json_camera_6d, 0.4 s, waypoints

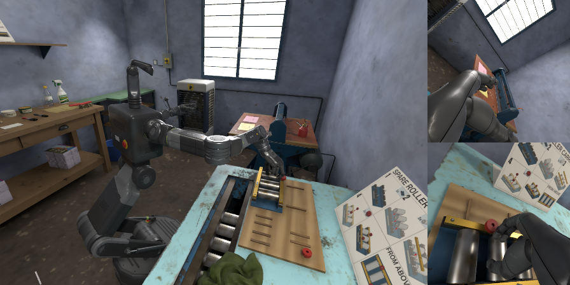R 294 161 998, -2 91 42, 76 29 -59, 38, tips 15 19 124, 25 71 125, 6 74 125, -10 40 66, -21 39 60. L -155 -266 1508, 99 -4 -10, -7 38 -92, 96, tips 15 12 123, 21 -106 124, 4 -106 125, -13 -107 122, -28 -104 102. Base. Camera 651, 3 -91 -42
{"right": {"position": [0.294, 0.161, 0.998], "rotation": [0.654, -0.306, 0.692, 0.756, 0.287, -0.588], "gripper": 0.038, "thumb": [0.015, 0.019, 0.124], "index": [0.025, 0.071, 0.125], "middle": [0.006, 0.074, 0.125], "ring": [-0.010, 0.040, 0.066], "little": [-0.021, 0.039, 0.060]}, "left": {"position": [-0.155, -0.266, 1.508], "rotation": [-0.070, -0.926, -0.372, -0.074, 0.377, -0.923], "gripper": 0.096, "thumb": [0.015, 0.012, 0.123], "index": [0.021, -0.106, 0.124], "middle": [0.004, -0.106, 0.125], "ring": [-0.013, -0.107, 0.122], "little": [-0.028, -0.104, 0.102]}, "base": [0.000, 0.000, 0.000]}

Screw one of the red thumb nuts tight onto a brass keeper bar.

{"right": {"position": [0.319, 0.172, 0.976], "rotation": [0.653, -0.307, 0.692, 0.757, 0.288, -0.587], "gripper": 0.040, "thumb": [0.015, 0.019, 0.124], "index": [0.024, 0.074, 0.125], "middle": [0.006, 0.074, 0.125], "ring": [-0.010, 0.040, 0.066], "little": [-0.021, 0.039, 0.060]}, "left": {"position": [-0.155, -0.266, 1.507], "rotation": [-0.072, -0.926, -0.371, -0.074, 0.376, -0.923], "gripper": 0.096, "thumb": [0.015, 0.012, 0.123], "index": [0.021, -0.106, 0.124], "middle": [0.004, -0.106, 0.125], "ring": [-0.013, -0.107, 0.122], "little": [-0.028, -0.104, 0.102]}, "base": [0.000, 0.000, 0.000]}
